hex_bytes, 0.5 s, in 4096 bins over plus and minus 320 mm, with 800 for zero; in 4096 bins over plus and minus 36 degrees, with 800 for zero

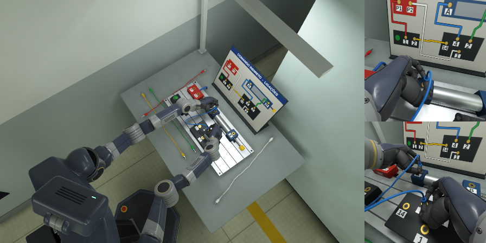R 88 1328 500, -41 78 47, 75 0 67, 2, tips 18 35 107, 19 57 108, 7 45 63, -10 43 56, -22 42 51. L 142 1309 613, 59 76 -29, -46 3 -88, 2, tips 21 -35 106, 19 -58 108, 6 -45 63, -10 -43 56, -22 -42 51. Base. Camera 1382, -4 92 38, 100 4 0

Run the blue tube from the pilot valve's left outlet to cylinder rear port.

800800800800800800FFF8008008008008008008008008008008008008008008008277F57DB800800800FFF800800800800800800800800800800800800800800800800800800
